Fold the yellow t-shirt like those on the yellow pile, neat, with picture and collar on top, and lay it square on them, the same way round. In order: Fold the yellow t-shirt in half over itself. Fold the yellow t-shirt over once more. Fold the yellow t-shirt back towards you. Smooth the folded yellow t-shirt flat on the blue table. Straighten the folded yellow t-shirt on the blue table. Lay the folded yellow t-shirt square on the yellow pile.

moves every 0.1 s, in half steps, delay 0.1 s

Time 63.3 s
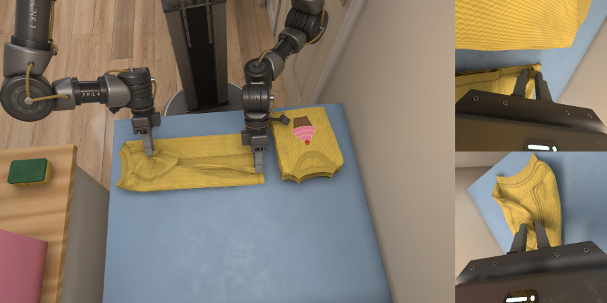C567 R437727344505575434493566574018e388650346 L518728331506575434506434425018e555686431

R496480531501500499503 L496480531
R497476528 L497478528
R498472527504500499505 L498474527503500500504e516496496
R498468524506500500500 L499468523507500502500
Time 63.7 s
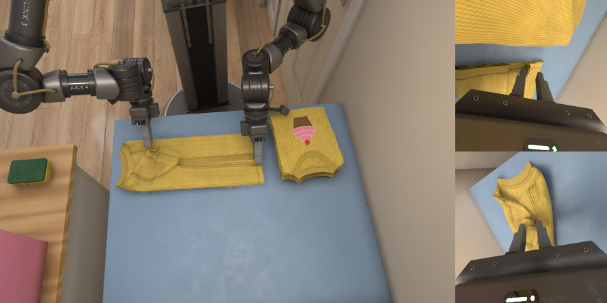C567 R436722351505576435494565576024e376655356 L518724338505575435506434425025e557686433

R500468520508500500500 L500468517508500500500
R500472514508500500500 L498472513508500500500
R500478508 L497480508507500499500
hold
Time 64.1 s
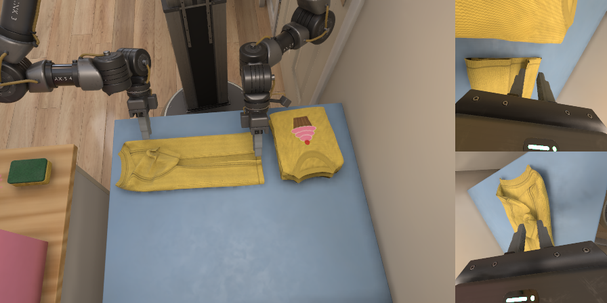C567 R436717354505579439494561579024e367656364 L517718341505579439506438421025e559684429

R501496501500498500503
hold
hold
hold
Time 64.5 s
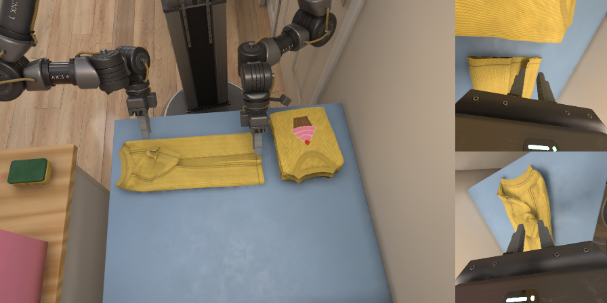C567 R436716354505579439493561579027e367656364 L517718341505579439506439421025e559684427

hold
R501500499
R503504494503498500500
R506510489506496500500
R508516479510492499500e505476470
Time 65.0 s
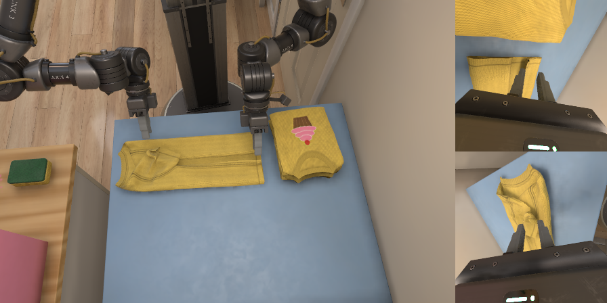C567 R436717353506580440492560579027e367656364 L517718341505579439506439421025e559684427

R511520471514490497500e509466458
R508522462518488499500e508454454
R504522458524488502500e507450452
R494518453528490503500e507440449 L501500501
